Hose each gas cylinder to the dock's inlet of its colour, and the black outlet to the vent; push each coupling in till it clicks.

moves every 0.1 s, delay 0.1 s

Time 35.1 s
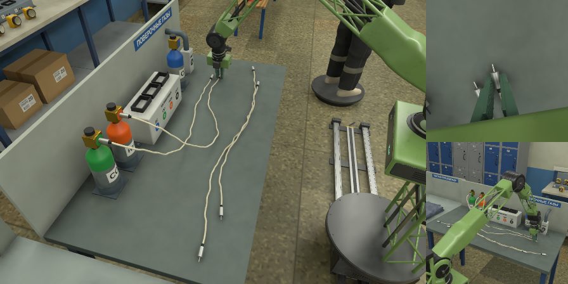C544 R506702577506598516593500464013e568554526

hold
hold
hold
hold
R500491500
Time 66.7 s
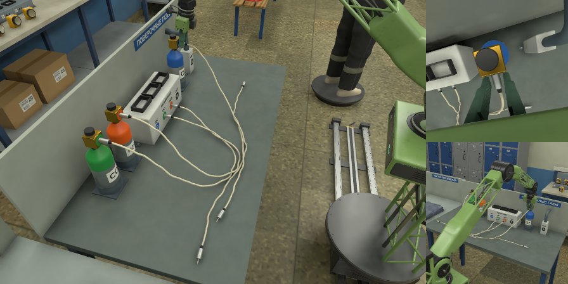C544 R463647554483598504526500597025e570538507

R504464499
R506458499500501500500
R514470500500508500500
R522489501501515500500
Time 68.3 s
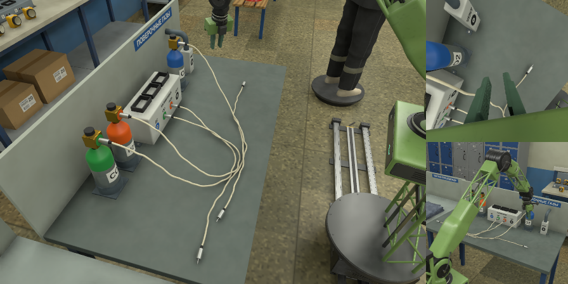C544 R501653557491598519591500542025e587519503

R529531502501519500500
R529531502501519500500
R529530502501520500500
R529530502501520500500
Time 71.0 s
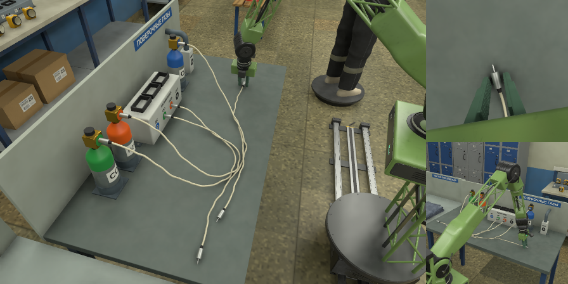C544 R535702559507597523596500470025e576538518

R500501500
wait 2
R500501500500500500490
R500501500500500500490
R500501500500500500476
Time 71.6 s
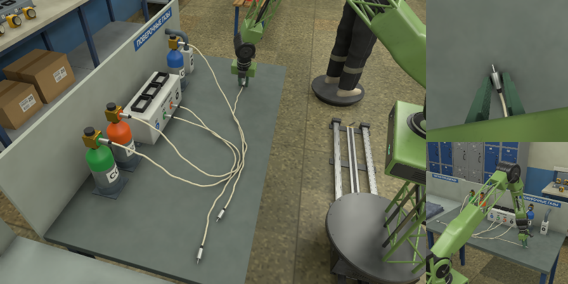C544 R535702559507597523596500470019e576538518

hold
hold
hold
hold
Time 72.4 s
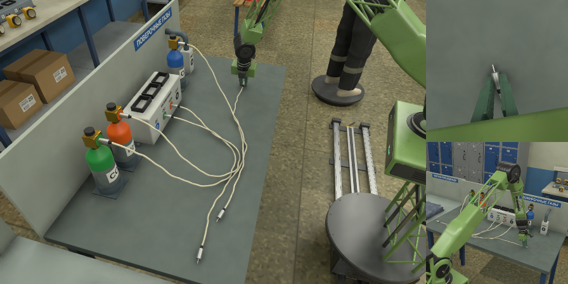C544 R535702559507597523596500470013e576538518

R499481501500499500500
R495471503500495500500
R489469506500490500500
R484475509500485500500
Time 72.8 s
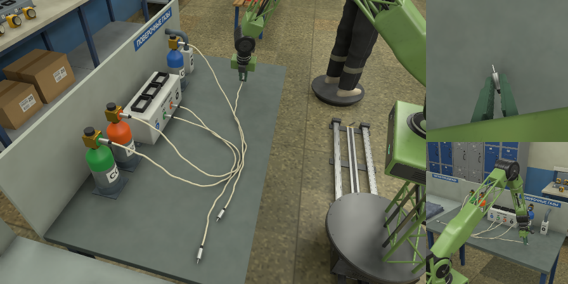C544 R533693560506597523597500476013e579533516

R482484511500482500500
R481490512500481500500
R481490511500481500500
R480491511500481500500
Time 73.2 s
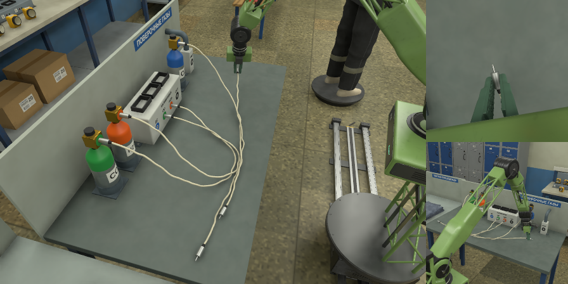C544 R526686565500597524600500502013e582530515

R480493511500481500500
R481494511500481501500
R481496511500481501500
R481498511500481500500
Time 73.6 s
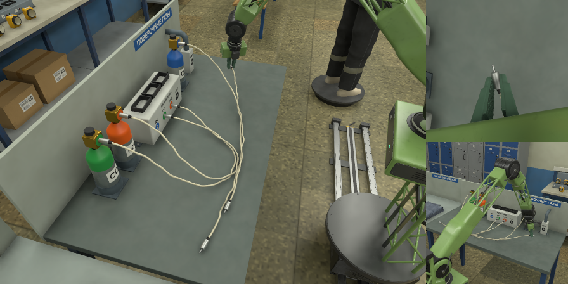C544 R517683569493597523595500530013e582530517

R480498510501481500500
R480498510500481500500
R481498510500481500500
R481498510500481501500
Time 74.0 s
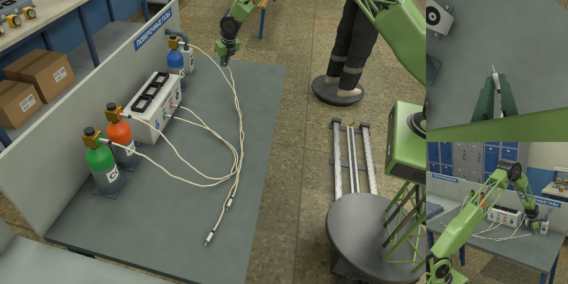C544 R508682574487597520583499556013e581533520

R481497510500481501500
R481497510500481500500
R481498510500481500500
R481498510500481500500
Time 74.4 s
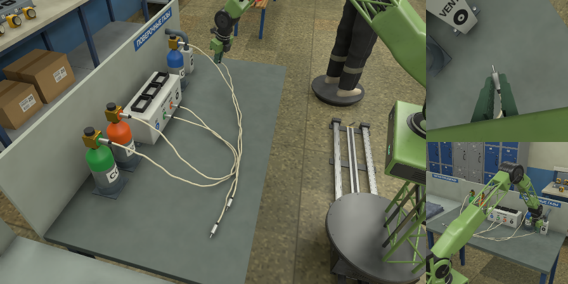C544 R499681578481597515561500579013e580538524

R481498510500481500500
R481498509500481500500
R481501509500481501500
R478510510500484501500
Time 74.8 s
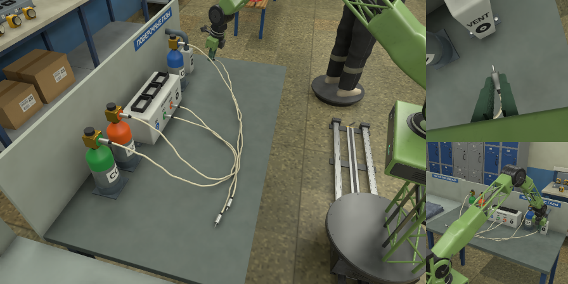C544 R492680582478597509540500592013e578542527

R476520510500488500500
R480523507500493500500
R487517504
R493509502
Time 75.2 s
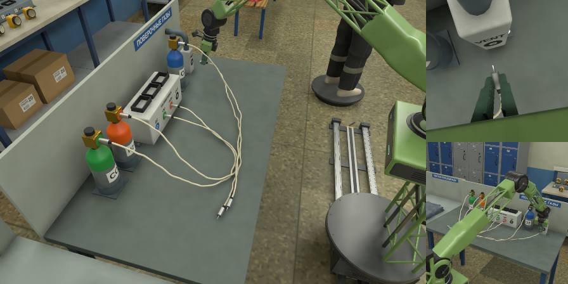C544 R483688585477597506525500597013e572552531

R496507501
hold
hold
hold
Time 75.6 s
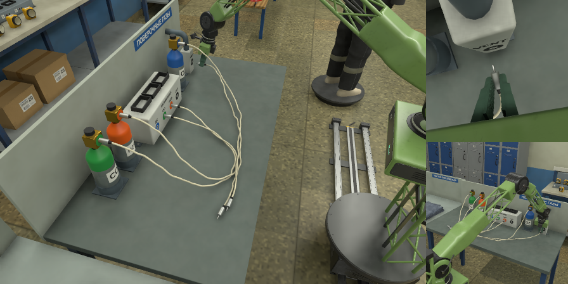C544 R482690586477597506525500597013e571556532

R500500500
hold
hold
R495500505
R489501509
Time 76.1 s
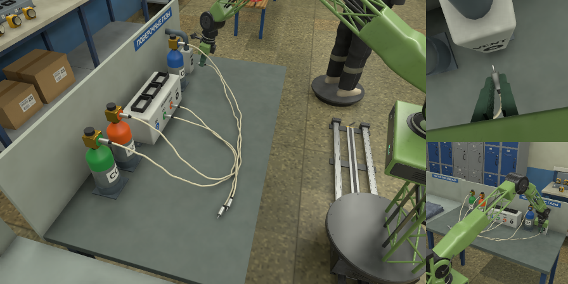C544 R481690587477597506526500597013e570556532

R487501510
R487500507
R488500504501500501500
R489501503
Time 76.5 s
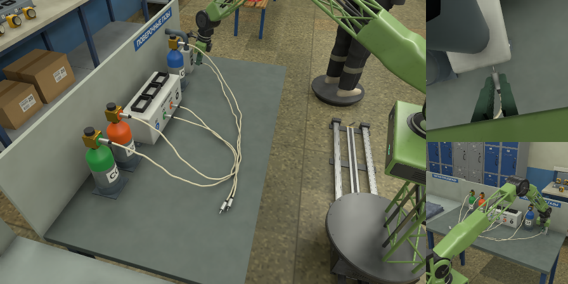C544 R476690590477597506526500597013e568560534

R492500502
R490500503500500502500
R491501503
R490501503501500502500
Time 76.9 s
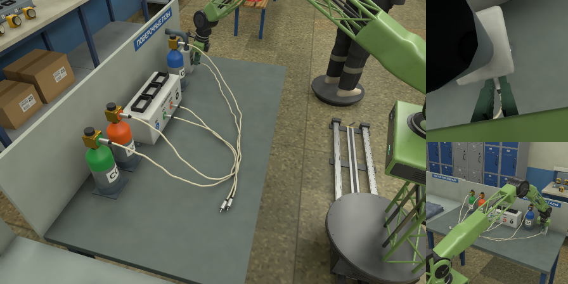C544 R474690590476597506526501597013e567563534

R489501504
R488501504501500503500
R487501504
R488501504
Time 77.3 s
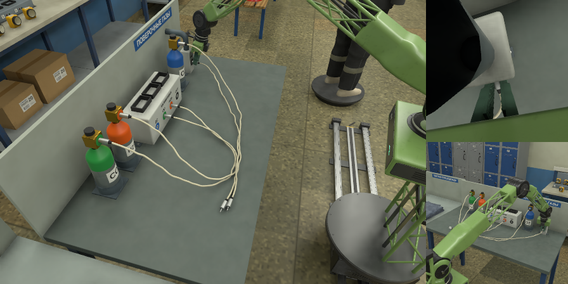C544 R473690590476597506525501597013e567563534

R489501503
hold
R489501503502500503500
R490501503
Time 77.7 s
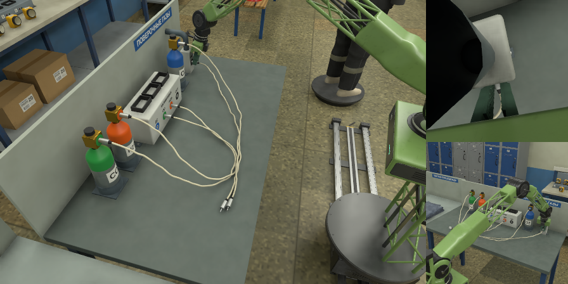C544 R473690590476597506526500597013e566564534

R494500502501500501500
R499500501500500500500
R500500500
hold
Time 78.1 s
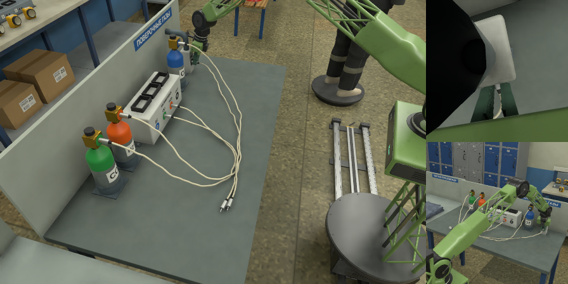C544 R473690590477597506526500597013e566563534

hold
R498500500500500501500
R497500500501500502500
R496500501
R494500501
R493500502500500502500
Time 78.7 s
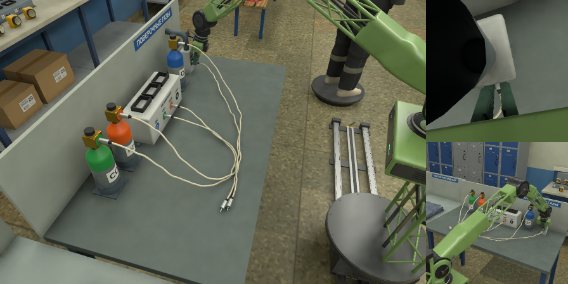C544 R473690590476597507526500597013e567563534

R491500503
R489500503501500503500
R488500504
R487500504
hold
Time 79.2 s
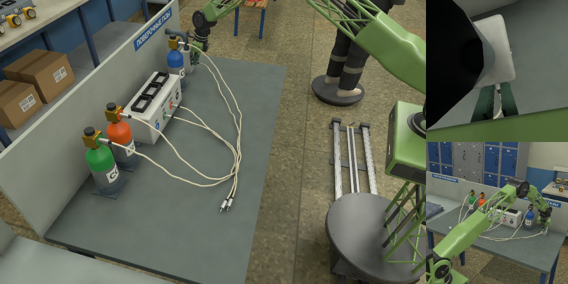C544 R473690590477597506526500597013e566564534

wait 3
R488500504
R494500502501500502500
R499500501501500500500
R500500500
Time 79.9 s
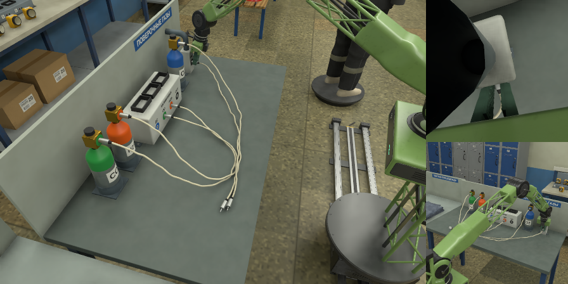C544 R473690590477597506526500597013e566564534

hold
hold
R500500499499500500512
hold
hold
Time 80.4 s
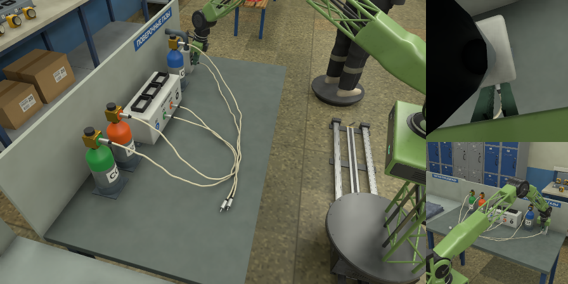C544 R473690590477597506526500597014e566564534

hold
R503500500
R508501498
R511502497
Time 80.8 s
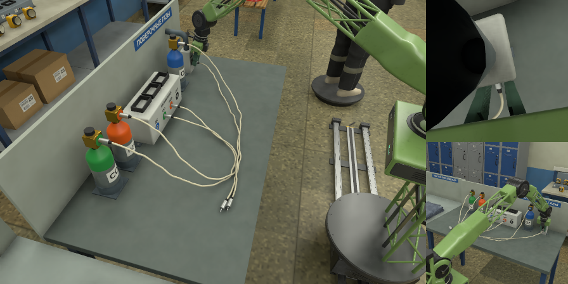C544 R473690590477597506526500597025e567563534

R512503497
R509502497
R506501498
R503500499
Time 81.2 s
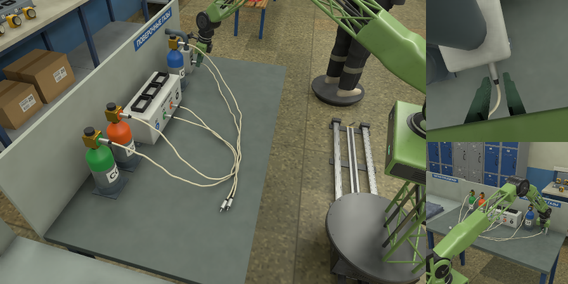C544 R478691589477597506526500597025e569560534

hold
hold
hold
R500501500500500500485
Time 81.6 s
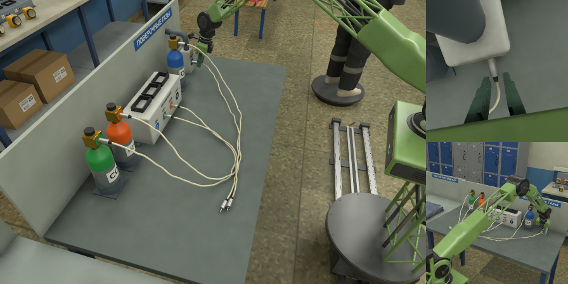C544 R478691589477597506526500597025e569560534

hold
hold
hold
hold
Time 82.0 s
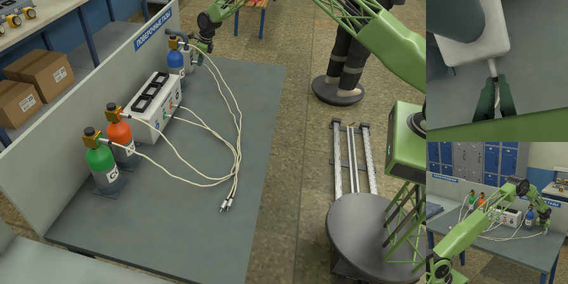C544 R478692589477597506526500597010e569560534

hold
R497500501
R495500501501500501500
R493501502501500502500
R492501502
R491501503501500502500
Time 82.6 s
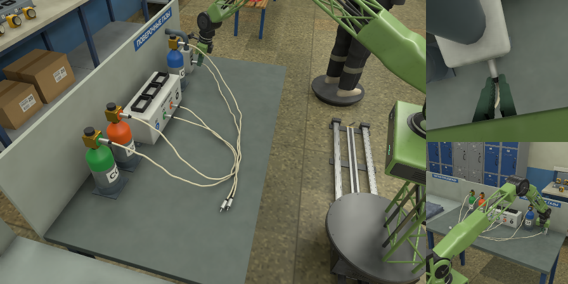C544 R478692589477597506526500597010e569560534

R489501503
R488501504501500503500
R487501504
R486501504
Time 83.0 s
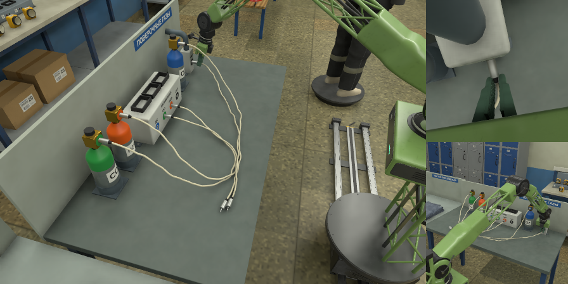C544 R478692589476597506525500597010e569560534

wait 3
R486501504
hold
hold
R489501503
R491501502501500502500
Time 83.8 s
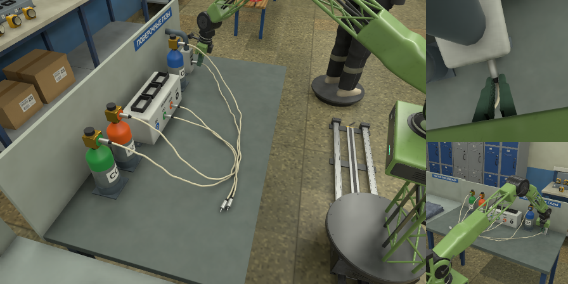C544 R478692589477597506525500597010e569560534

R492500502
hold
R491501502
R490501502501500503500
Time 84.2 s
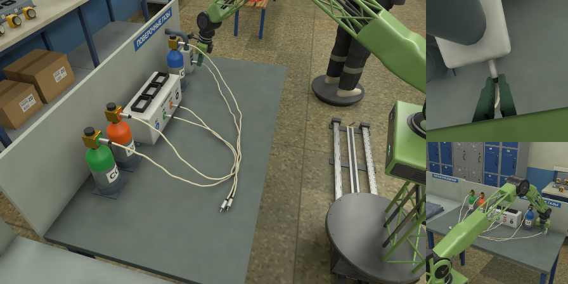C544 R478692589477597506525500597010e569560534

R488501503
R487501503501500504500
R485501504
R484501504
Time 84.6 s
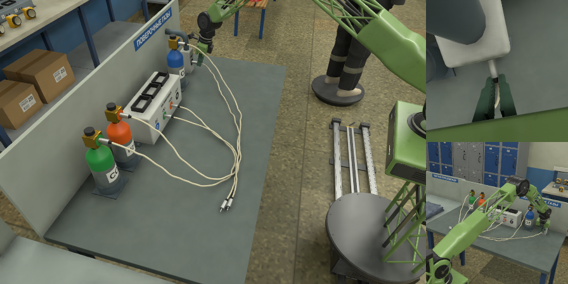C544 R478692589476597506525501597010e569561534

R483502505502501504500
R481502505
hold
hold
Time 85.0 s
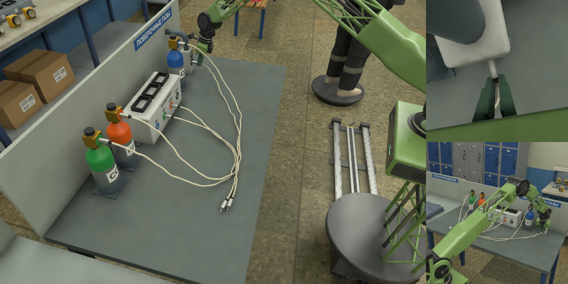C544 R478692589476597506525500597010e569561534

hold
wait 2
R486501504501500503500
R491500503501500502500
R496500501501500501500
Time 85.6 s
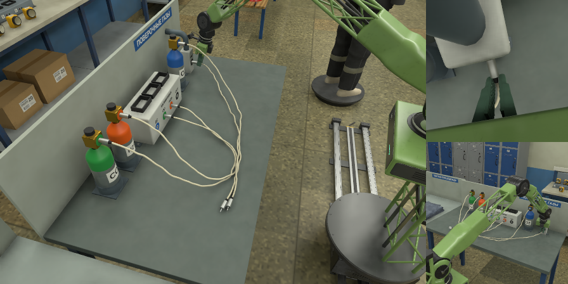C544 R478692589477597506525500597010e568561534

R499499499501500501500
R500499499500500501500
hold
hold
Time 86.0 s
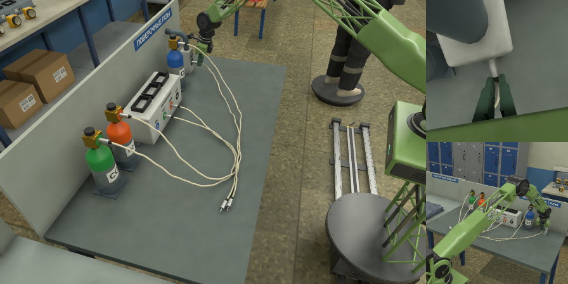C544 R478692589478597506525500597010e569560533

R499500500500500500515
hold
hold
hold
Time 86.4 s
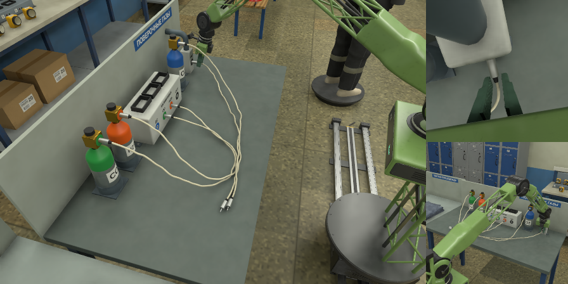C544 R478692589478597506525500597025e569560534

hold
hold
R495498501
R490497503
R487497503
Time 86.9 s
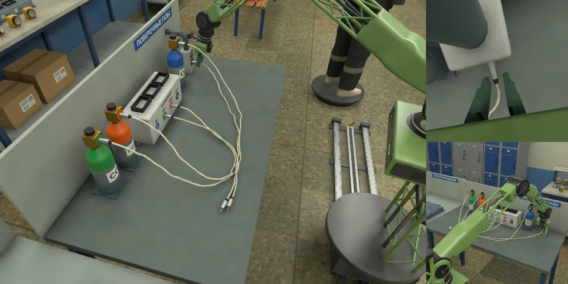C544 R476691590477597506525500597025e568561534

R488498503
R492498502
hold
R500500500
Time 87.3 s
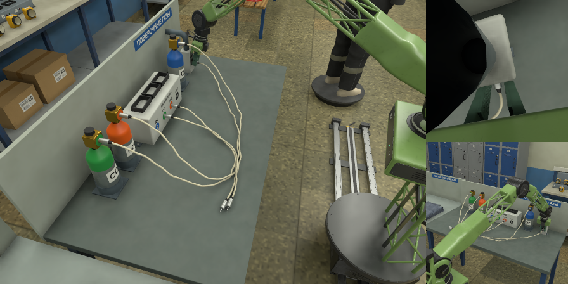C544 R473690590478597506525500597025e567563534

hold
hold
hold
R500500500500500500475
hold
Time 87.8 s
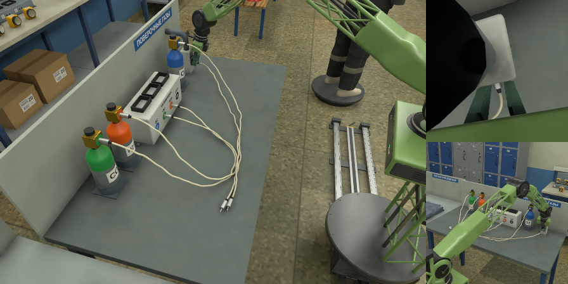C544 R473690590478597506525500597025e567563534

hold
hold
hold
hold
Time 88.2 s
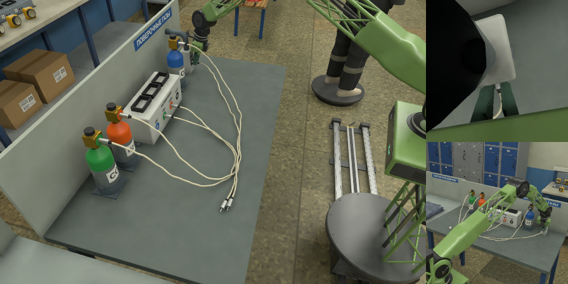C544 R473690590478597506525500597014e566563534

hold
hold
hold
hold
R495500501501500502500
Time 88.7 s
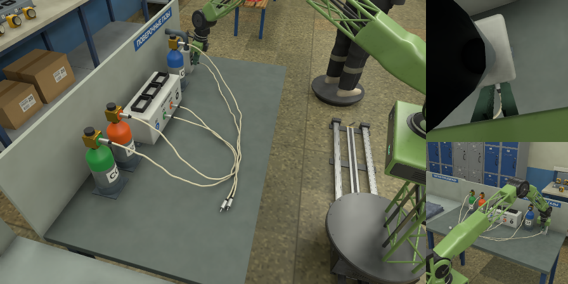C544 R473690590478597506525500597013e566564534

R491500503501500503500
R490500503
R492500503
R496500502501500501500
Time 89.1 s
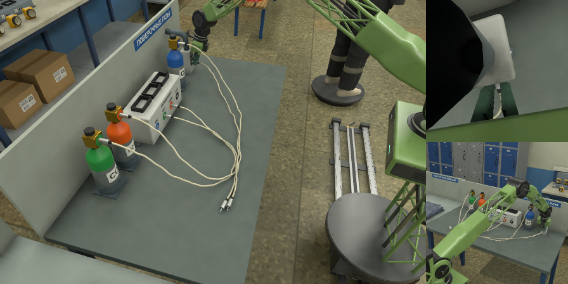C544 R473690590477597506525500597013e566564534

R501499500501500500500
R502499500500500500500
R502499499
hold
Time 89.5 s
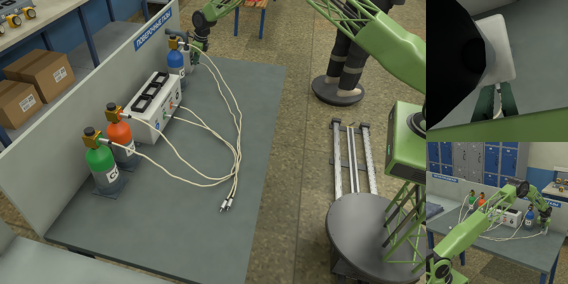C544 R473690590477597506526500597013e567563534

hold
R502499499500500500512
hold
hold
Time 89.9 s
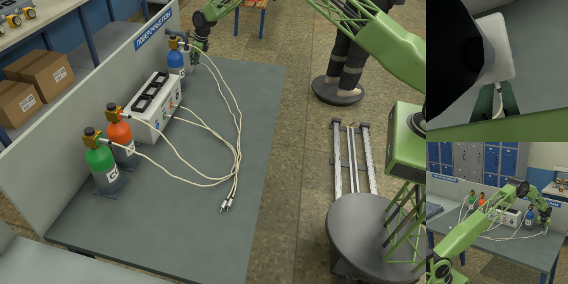C544 R473690590477597506526500597026e567563534

hold
hold
hold
R501492500
R503482499
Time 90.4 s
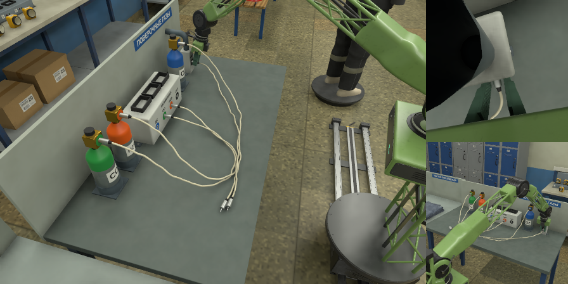C544 R473690590477597506526500597025e567563534

R511469497500497500500
R519463494500494499500
R532464490500489498500
R541471487500484498500
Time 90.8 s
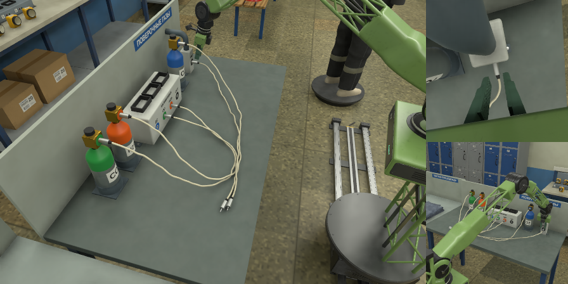C544 R478679589477597505522500598025e572553532

R547475487499482498500
R549476487499481498500
R549477486500481498500
R548477485500481498500
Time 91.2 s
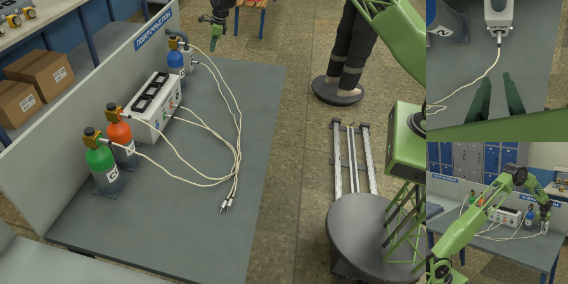C544 R497667584479598499496500600025e585536529

R546478486500482497500
R543480488500483497500
R533485491500487498500
R523490494500491499500
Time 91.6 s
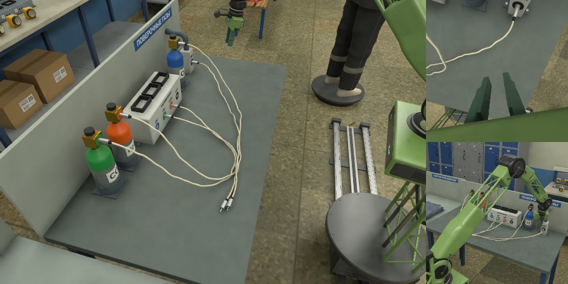C544 R518657577483598495468499595025e600520525

R511496497500495499500
hold
hold
hold
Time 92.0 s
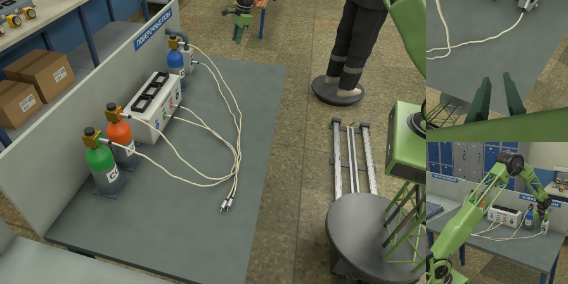C544 R523655576484598494462499592025e602518524

B500501501
B499508507
R500500500 B497521518
B494535530
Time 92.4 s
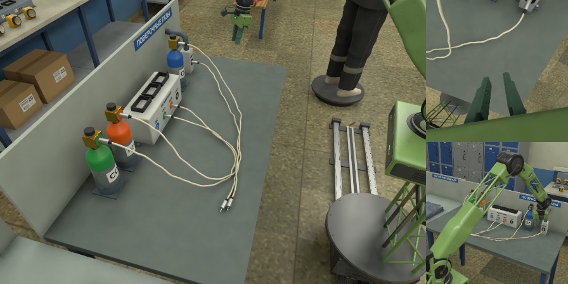C544 R522655574484598493461500592025e601518522

B493546539
B494553545
B495555547
B497552545
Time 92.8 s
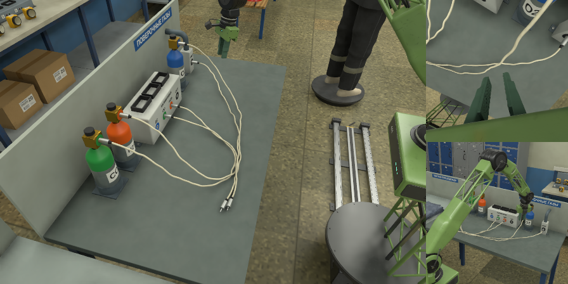C544 R500655528485599492450500586025e584518482

B499544538
B500533529
B501520517
R500500501499500500500
